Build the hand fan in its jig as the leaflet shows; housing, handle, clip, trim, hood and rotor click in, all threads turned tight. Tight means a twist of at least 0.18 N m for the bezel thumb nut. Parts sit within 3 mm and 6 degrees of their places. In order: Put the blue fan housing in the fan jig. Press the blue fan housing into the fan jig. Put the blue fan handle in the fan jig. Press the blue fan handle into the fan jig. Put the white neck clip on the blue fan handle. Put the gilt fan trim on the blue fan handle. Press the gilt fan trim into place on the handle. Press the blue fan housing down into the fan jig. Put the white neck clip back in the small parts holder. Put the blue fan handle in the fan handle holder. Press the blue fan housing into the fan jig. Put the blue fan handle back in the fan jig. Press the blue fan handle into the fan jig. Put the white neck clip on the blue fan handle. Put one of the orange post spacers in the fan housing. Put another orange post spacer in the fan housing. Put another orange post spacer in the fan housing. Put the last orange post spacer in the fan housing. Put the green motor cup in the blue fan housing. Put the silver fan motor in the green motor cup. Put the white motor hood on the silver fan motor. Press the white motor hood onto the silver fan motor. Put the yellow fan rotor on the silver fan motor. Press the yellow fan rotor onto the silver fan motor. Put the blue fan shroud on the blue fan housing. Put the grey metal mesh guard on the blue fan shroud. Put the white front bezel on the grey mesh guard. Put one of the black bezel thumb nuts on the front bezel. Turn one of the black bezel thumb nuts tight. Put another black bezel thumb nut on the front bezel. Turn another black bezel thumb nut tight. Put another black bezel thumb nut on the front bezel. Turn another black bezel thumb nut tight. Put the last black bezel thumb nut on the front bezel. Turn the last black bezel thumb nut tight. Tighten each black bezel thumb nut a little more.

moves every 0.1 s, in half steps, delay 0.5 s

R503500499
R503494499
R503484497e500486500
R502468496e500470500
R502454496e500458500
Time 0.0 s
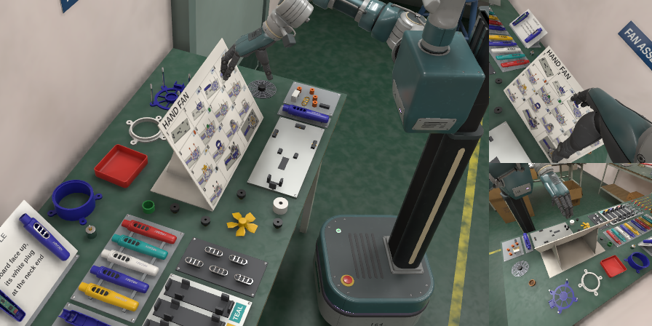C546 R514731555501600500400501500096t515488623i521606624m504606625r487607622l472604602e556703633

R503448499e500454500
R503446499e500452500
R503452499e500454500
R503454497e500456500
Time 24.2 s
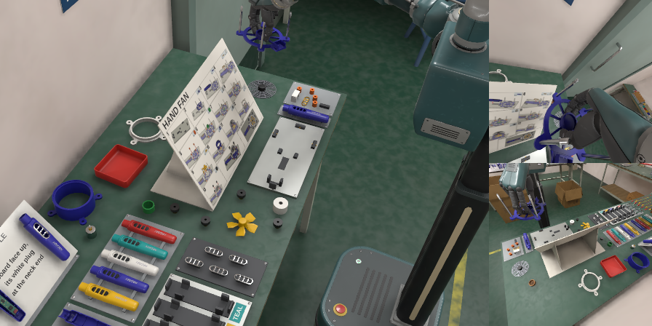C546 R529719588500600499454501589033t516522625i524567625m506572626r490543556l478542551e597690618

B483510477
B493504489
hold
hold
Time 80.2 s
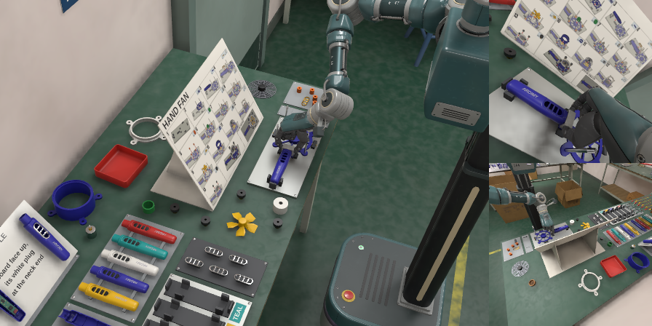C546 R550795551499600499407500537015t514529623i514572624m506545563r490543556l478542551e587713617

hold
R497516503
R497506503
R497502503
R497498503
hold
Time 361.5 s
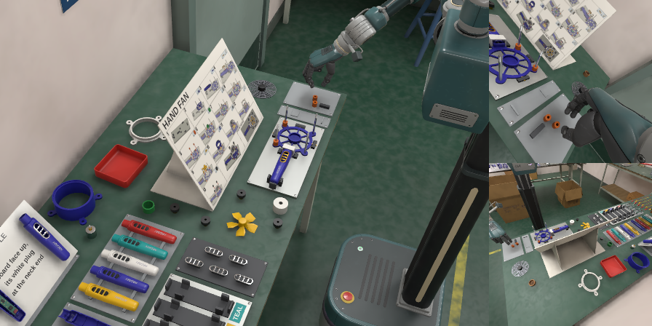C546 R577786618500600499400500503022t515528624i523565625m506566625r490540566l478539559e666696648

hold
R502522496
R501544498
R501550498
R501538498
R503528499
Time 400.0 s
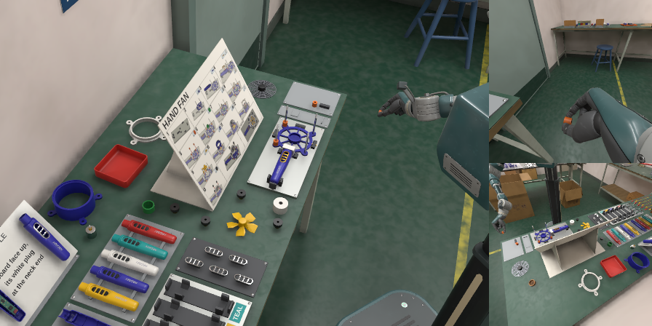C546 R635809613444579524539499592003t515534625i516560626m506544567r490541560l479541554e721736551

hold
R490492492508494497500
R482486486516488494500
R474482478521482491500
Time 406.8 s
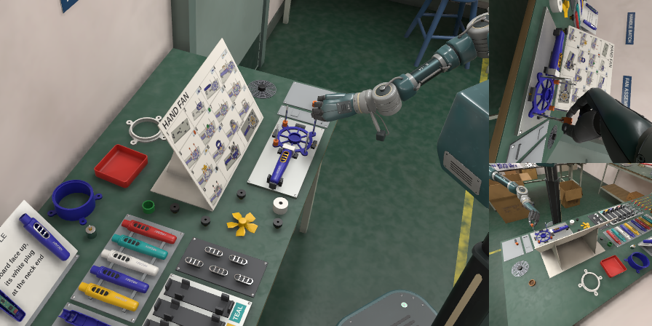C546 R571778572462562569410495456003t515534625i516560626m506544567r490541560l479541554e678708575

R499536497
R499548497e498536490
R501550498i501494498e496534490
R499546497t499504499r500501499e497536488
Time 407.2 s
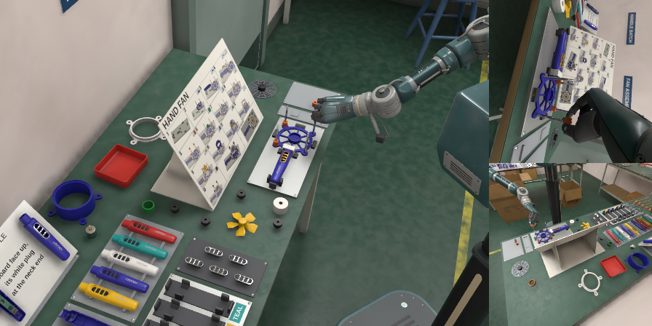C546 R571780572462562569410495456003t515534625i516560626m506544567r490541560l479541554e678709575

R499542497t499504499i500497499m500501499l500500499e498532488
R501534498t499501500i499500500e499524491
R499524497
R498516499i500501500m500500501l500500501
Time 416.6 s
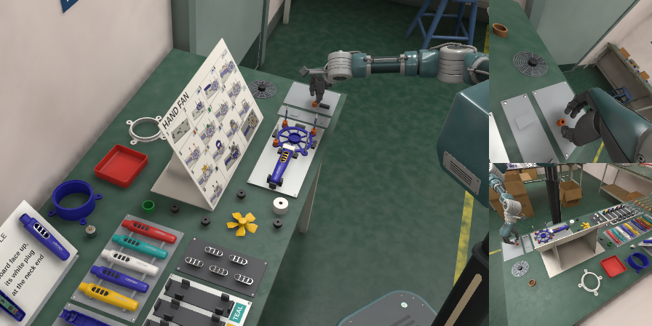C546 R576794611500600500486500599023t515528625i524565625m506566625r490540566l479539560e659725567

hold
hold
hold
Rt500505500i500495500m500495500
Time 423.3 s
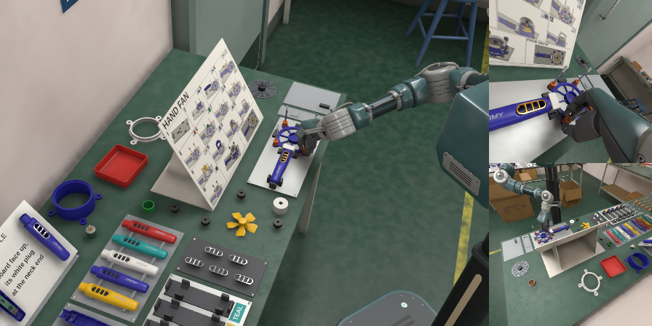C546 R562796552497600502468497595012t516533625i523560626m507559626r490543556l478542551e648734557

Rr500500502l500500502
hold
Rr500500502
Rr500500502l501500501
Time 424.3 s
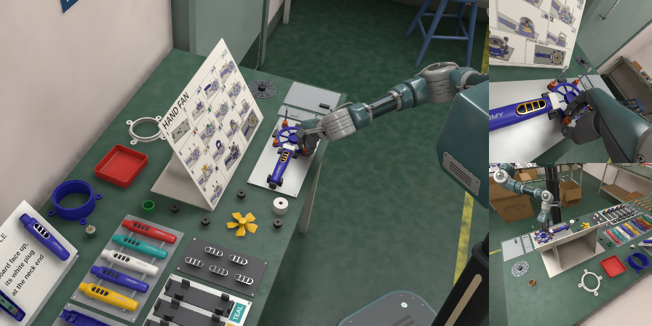C546 R562796552497600502468497595019t515530625i524563626m507564626r490540565l479540559e648734557

R529410534498530499500e505468519
R532416537498532499500e505466519
R535424541498534499500e504446526
R535426541498536499500e502420531
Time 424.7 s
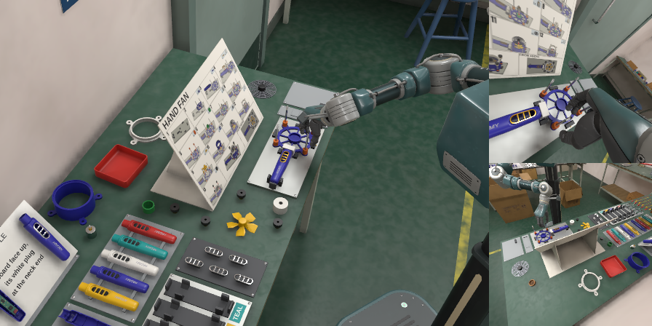C546 R563781553496600502472497596041t515519625i524575626m507575626r490540566l479539560e648729560

R534432538499536497500e503412529
R529440534499532497500e503418523
R522458525501524498500e505438515
R513480514500514500500e507462509
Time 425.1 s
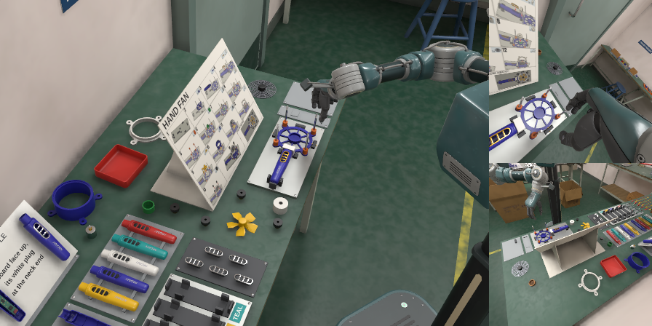C546 R570763561497600501493498600043t515518624i524576626m507576626r490540566l479539560e650722565

R507496505e503482503
R502500501500502500500e499490502
Re498498499
hold
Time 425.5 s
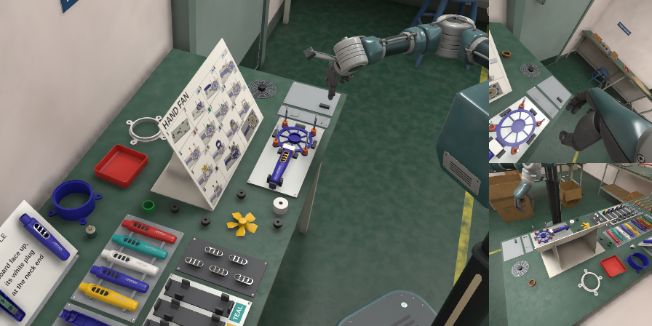C546 R576750569498600501517499599043t515518624i524576626m507576626r490540566l479539560e651706571

hold
hold
hold
hold
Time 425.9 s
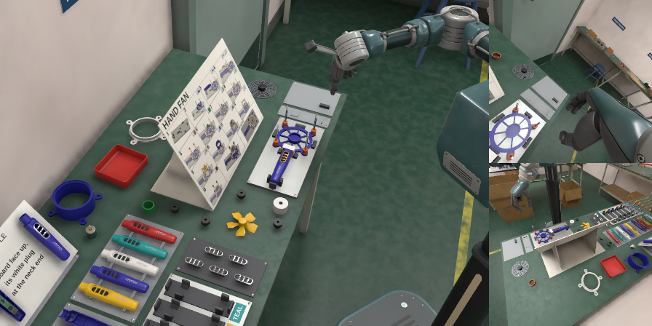C546 R578749571497600501522499598043t515518624i524576626m507576626r490540566l479539560e652700572

B500503501
B501509503
B501517506
B501525508
B501532510
B501539512
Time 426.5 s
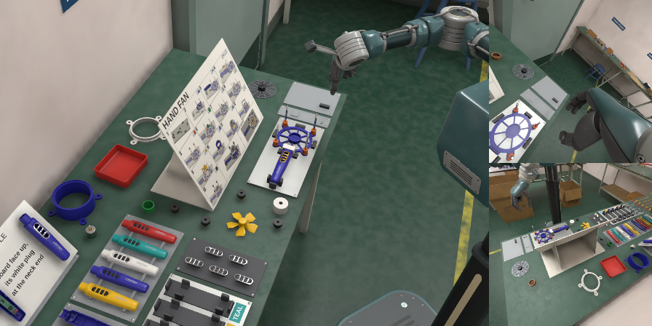C546 R578749571497600501522499598043t515518624i524576626m507576626r490540566l479539560e652700572

B501545514
B501550516
B502554517
B502558518
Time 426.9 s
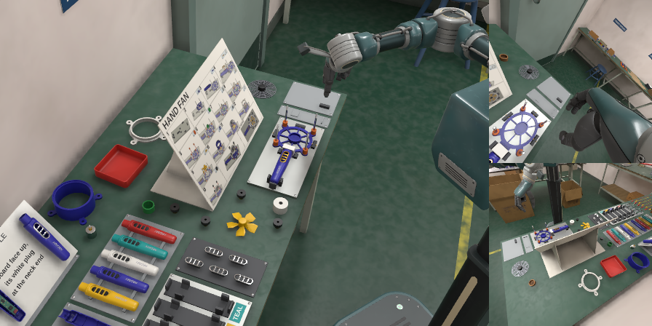C546 R571749567497600501520499598043t515518624i524576626m507576626r490540566l479539560e644701569

B502563519
B501566521
B501569522
B501570523
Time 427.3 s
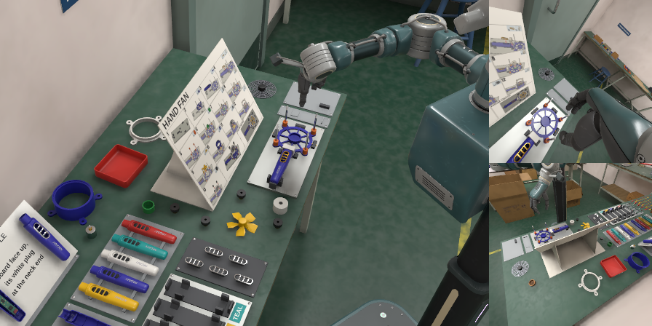C546 R551749555497600501516499599043t515518624i524576626m507576626r490540566l479539560e624701560

B502571522
B502571522
B502571522
B501569522
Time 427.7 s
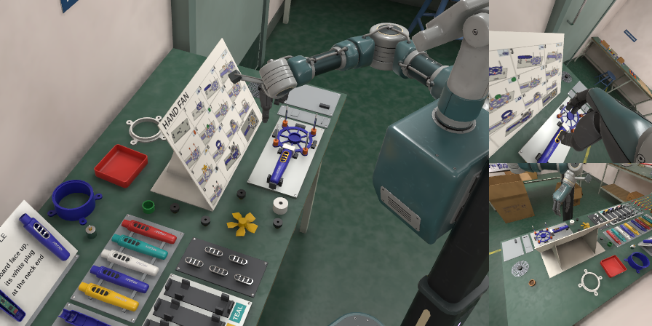C546 R524749537497600501511499599043t515518624i524576626m507576626r490540566l479539560e597701546

B501567522
B501565520
B502561519
B502557518
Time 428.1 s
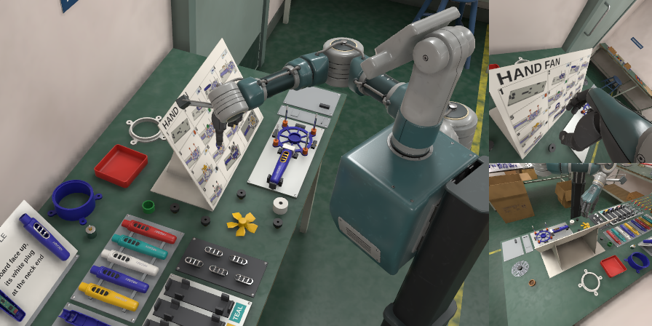C546 R493749513497600501504499600043t515518624i524576626m507576626r490540566l479539560e566700527

B502552517
B501547515
B501541513
B501535511
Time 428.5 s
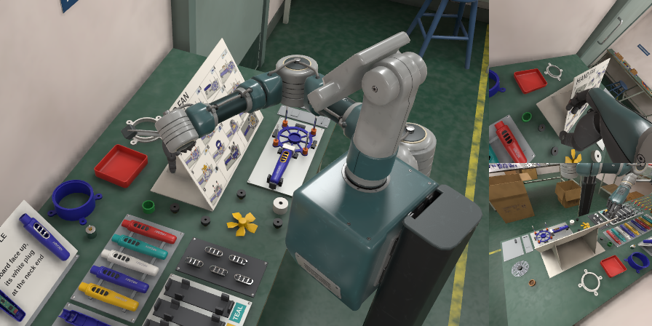C546 R466749489497600501498499600043t515518624i524576626m507576626r490540566l479539560e537700508

B501528509
B501521506
B501514504
B500507502
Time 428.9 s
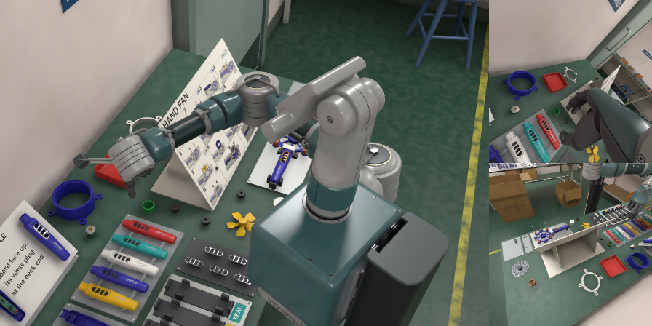C546 R445749469497600501493499600043t515518624i524576626m507576626r490540566l479539560e516700491

hold
R503498499500500500500
hold
R499500497
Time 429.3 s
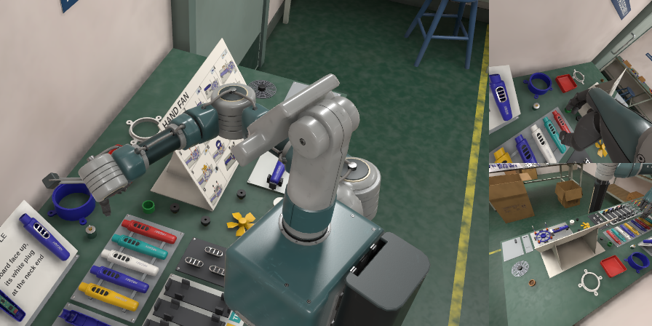C546 R434749457497600501490499600043t515518624i524576626m507576626r490540566l479539560e504700482

hold
hold
hold
R506512511500510500500e503494503
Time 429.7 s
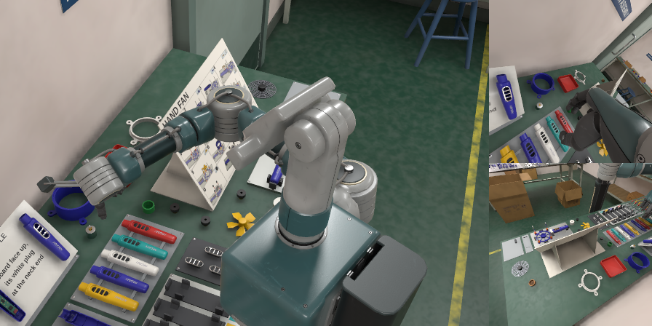C546 R433749456497600500490499600043t515518624i524576626m507576626r490540566l479539560e502700480

R513526527500520500500e506488507
R519538543500530500500e511482511
R522544551498534499500e511480511
R522548555498538499500e506482507
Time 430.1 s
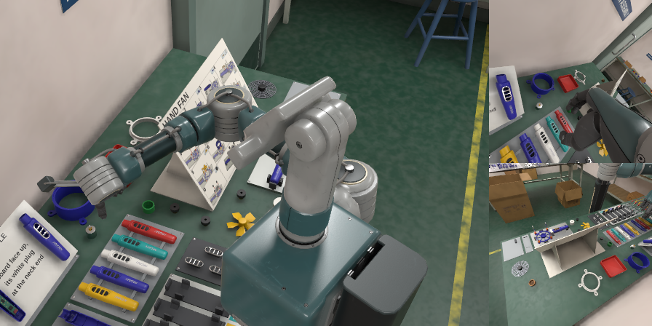C546 R432749456497600500490499600043t515518624i524576626m507576626r490540566l479539560e502701480

R522546555500538500500e506482507
R523546553501538498500e507500505
R523546553499538497500e509520504
R523548553498538499500
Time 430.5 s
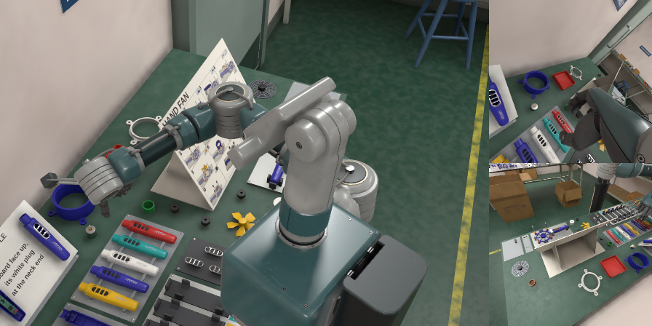C546 R435754461497600501502499600043t515518624i524576626m507576626r490540566l479539560e503698481

R523548553500538500500
R525548554501538498500
R523548553501538498500
R523548553500536500500
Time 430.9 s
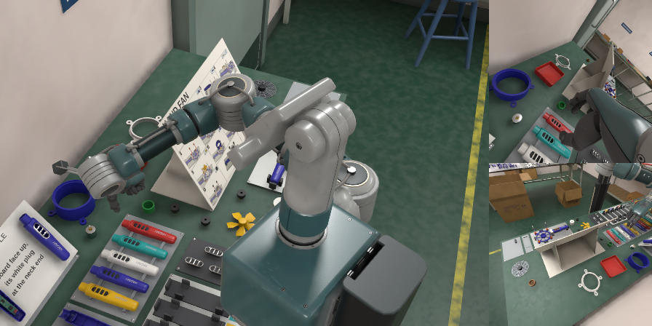C546 R440764473498600501529500596043t515518624i524576626m507576626r490540566l479539560e505696483

R522546551500534500500
R519538543500530500500
R514528530500524500500
R507516518500514500500e494508493
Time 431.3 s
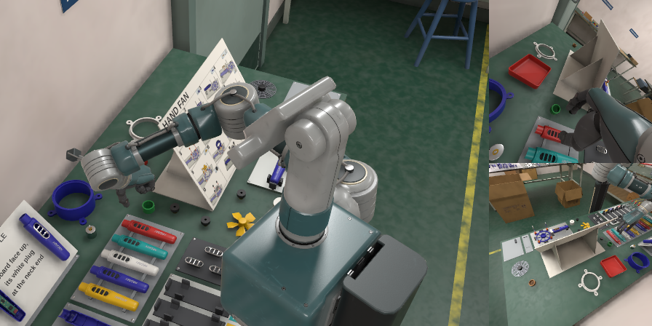C546 R445774485499600500554500584043t515518624i524576626m507576626r490540566l479539560e507702483

R505510509501508498500e496500494
R503502503
R502500501502502501500
hold
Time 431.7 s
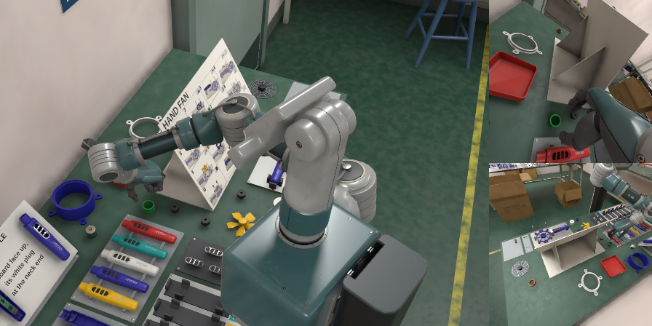C546 R449784496500600500573500568043t515518624i524576626m507576626r490540566l479539560e508709483

hold
hold
R500498496
hold
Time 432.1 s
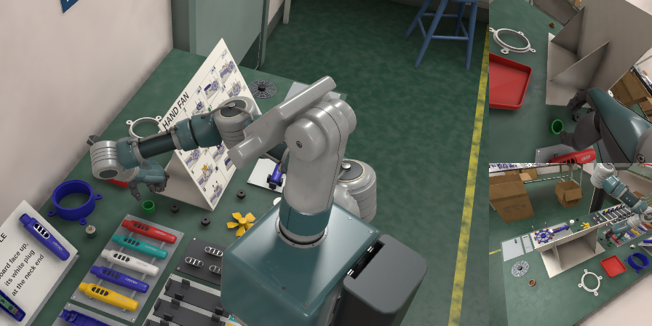C546 R450786499500600500578500562043t515518624i524576626m507576626r490540566l479539560e507710482

hold
R502498496
hold
R502498496
hold
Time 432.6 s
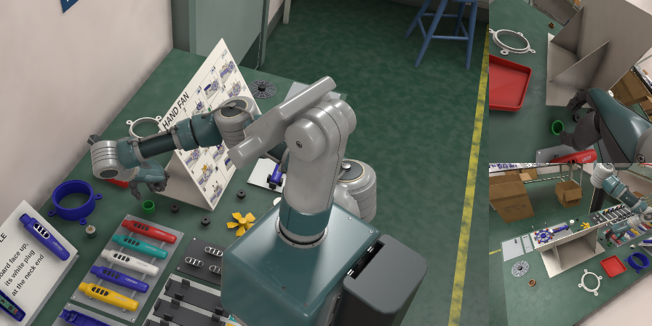C546 R451786499500600500579500562043t515518624i524576626m507576626r490540566l479539560e508710482

hold
R497524492
R497548488
R498556488
R498544495500500500500
R501532498
R502520496
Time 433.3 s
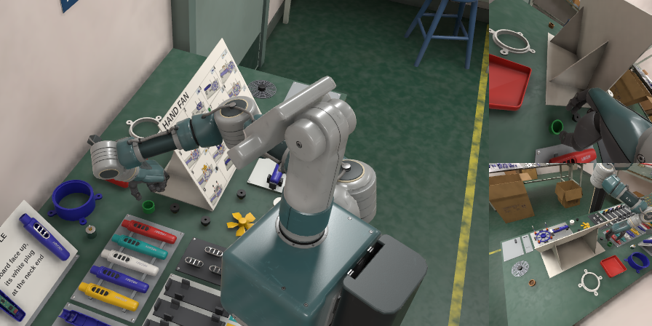C546 R451786499500600500579500562043t515518624i524576626m507576626r490540566l479539560e508710482

R501508498
hold
hold
hold
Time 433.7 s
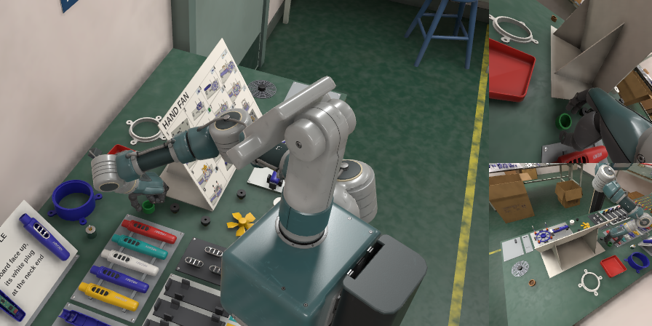C546 R450797497500600500579500562043t515518624i524576626m507576626r490540566l479539560e506715478

hold
hold
hold
R503500499
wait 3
Rt500506500i500494499m500494499
hold
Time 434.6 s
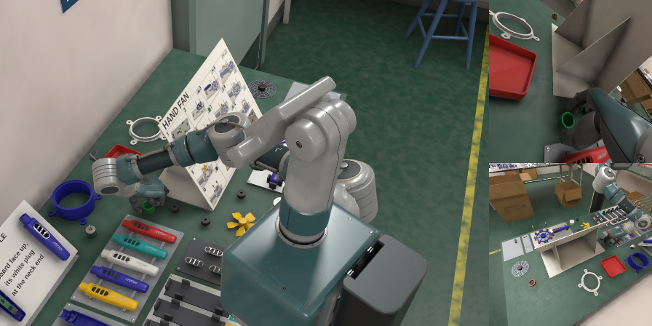C546 R450799497500600500579500562043t515518624i524576626m507576626r490540566l479539560e505717477

Ri500494500m500495500
Rt500504500i500496500m500496500
Rt500504500i500496500m500496500
Ri500498500m500495500
Rt500499500i500501500m500495500
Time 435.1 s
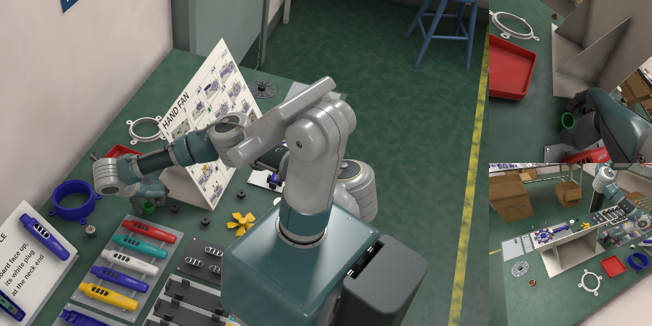C546 R450799498500600500579500562037t515521624i524573625m507573625r490540566l479539560e505717477

Rt501503499i500498499m500499499
Rt501509498i499496499m500498499r500500498l500501498
Rt501510498r500500497l501500497
R501488498t500507499l501500497
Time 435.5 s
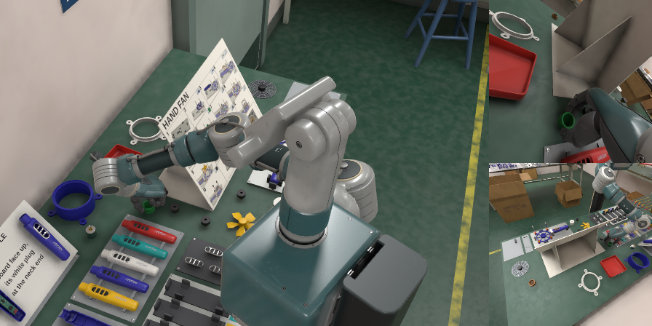C546 R450799498500600500579500562028t515525625i524568625m507567625r490540566l479539560e505717477

R501470498t500507499r500500497l501500497
R517454490500494500500i500495499r500500497e521470528
R545448476500486500500t500508498m499497498l500500498
R576458465500480500500r500500497l500500498
R595472455500474500500t501509498m500496499l500501498
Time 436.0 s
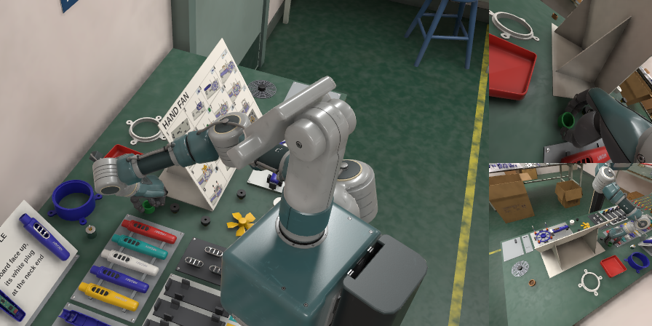C546 R450799498500600500579500562027t515526624i523568625m507567625r490541564l479539558e505717477

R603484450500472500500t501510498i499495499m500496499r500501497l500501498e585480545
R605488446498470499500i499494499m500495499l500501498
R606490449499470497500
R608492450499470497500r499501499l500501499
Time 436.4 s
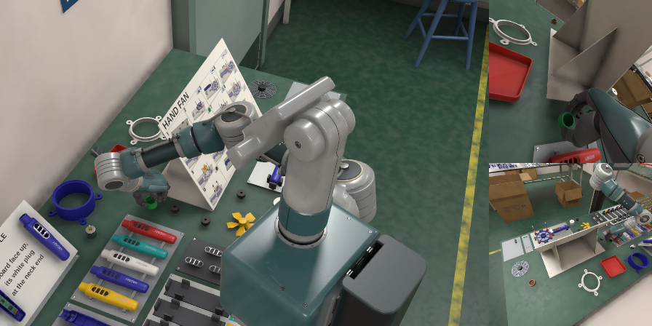C546 R454791495500600500576500566027t515526624i524568625m506567625r490540561l479539555e511712483

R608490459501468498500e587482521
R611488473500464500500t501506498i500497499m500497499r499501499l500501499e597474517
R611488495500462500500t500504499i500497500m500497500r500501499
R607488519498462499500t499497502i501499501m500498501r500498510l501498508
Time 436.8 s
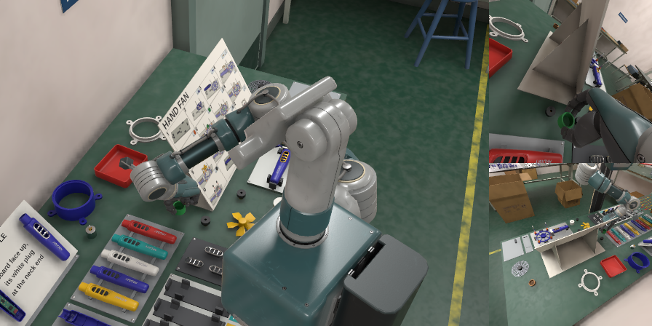C546 R474787486499600500561500579026t515527624i524568625m506567625r491541557l479540552e529708493

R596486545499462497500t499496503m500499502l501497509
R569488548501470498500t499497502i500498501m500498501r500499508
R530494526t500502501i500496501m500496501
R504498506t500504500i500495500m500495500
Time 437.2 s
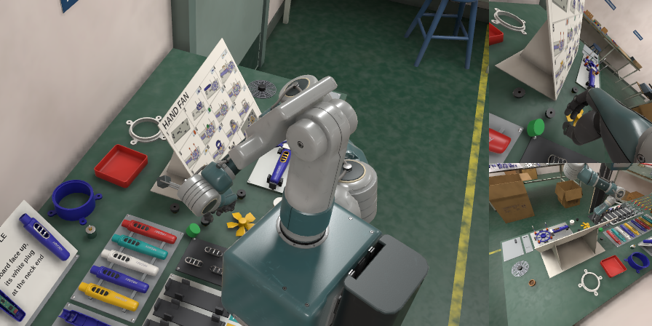C546 R497785478500600500541500591011t516536622i523562624m506562624r490542557l478541551e548704497

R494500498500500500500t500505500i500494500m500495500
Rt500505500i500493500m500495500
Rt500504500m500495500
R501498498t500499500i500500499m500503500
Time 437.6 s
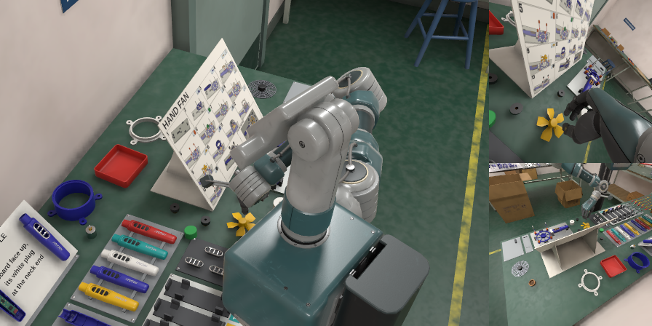C546 R517782485500600499517501599011t515534624i524561625m506560625r490540566l479539559e576697495

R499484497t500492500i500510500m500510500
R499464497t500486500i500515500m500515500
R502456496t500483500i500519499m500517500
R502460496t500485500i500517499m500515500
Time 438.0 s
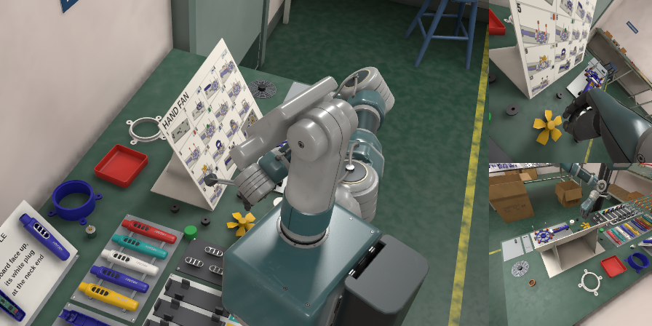C546 R517782486500600499515501599000t515539624i524554626m506553626r490540566l479539560e578697495

R499470497t500490500
R499480497
hold
R501496498
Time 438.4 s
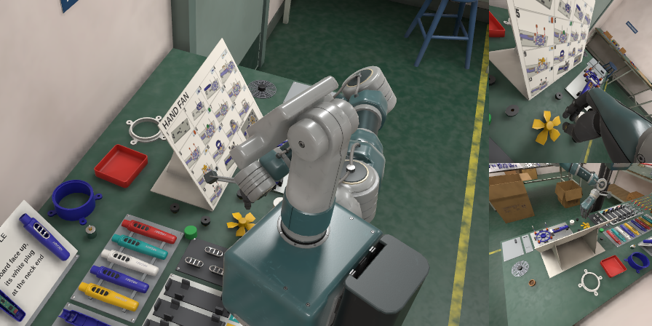C546 R517779486500600499515501599012t515533624i524559626m506561625r490540566l479539560e579696494

hold
hold
hold
hold
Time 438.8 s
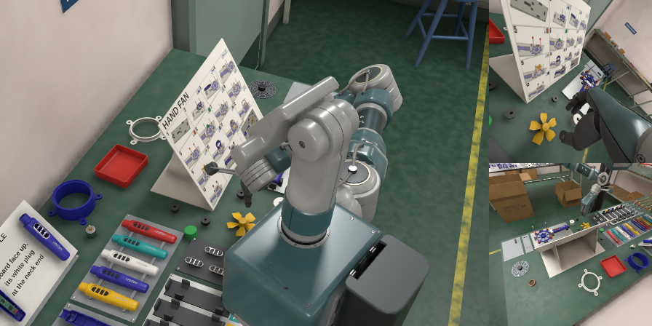C546 R517773486500600499515501599042t515519624i524576625m506576626r490540566l479539560e582694494

hold
R497500497
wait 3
Ri500501500
Rt500495501i499507501m500492496
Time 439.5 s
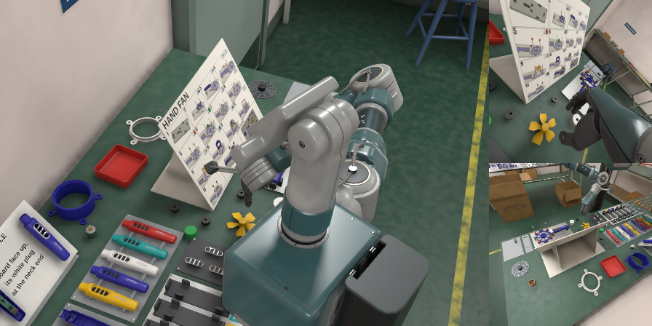C546 R517772486500600499515501599043t515518624i524576625m506576626r490540566l479539560e582694494

Rt500484501i496517501m499478483
Rt500476499i493524499m499469463
Rt500476497i494522497m500479461
Ri495513497m501490472
Rm501499486
Rm501499492
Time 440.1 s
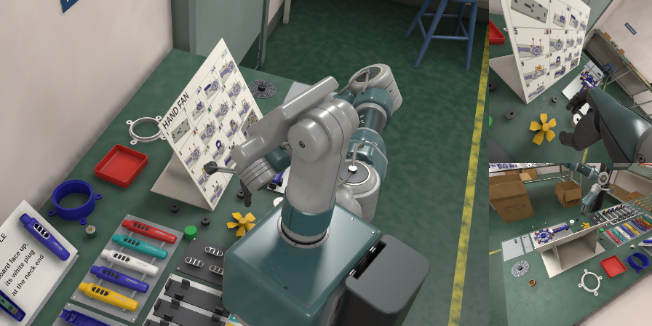C546 R517772486500600499515501599045t515517625i524578626m506574625r490540566l479539560e582694494

hold
Rm500500498
hold
hold
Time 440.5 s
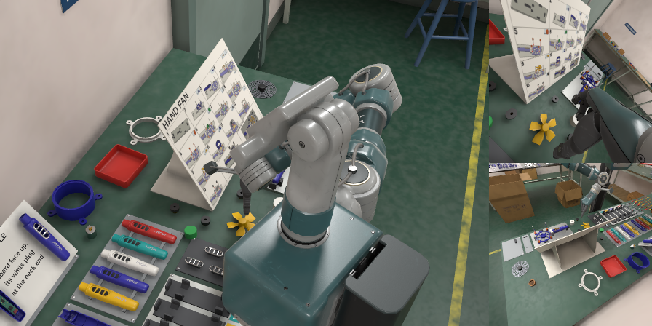C546 R517772486500600499515501599069t515490623i516605624m506544582r490540566l479539560e582694494

B498498500
B490491500
B479481500
B468471500
B460464500
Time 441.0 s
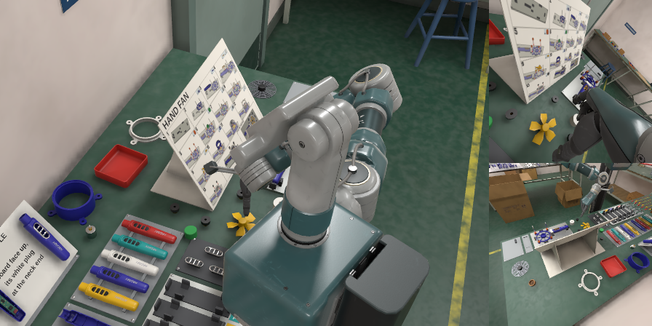C546 R517772486500600499515501599072t515488623i515606623m506544574r490540566l479539560e582694494

B455459500
B453457500
B455458500
B459462500
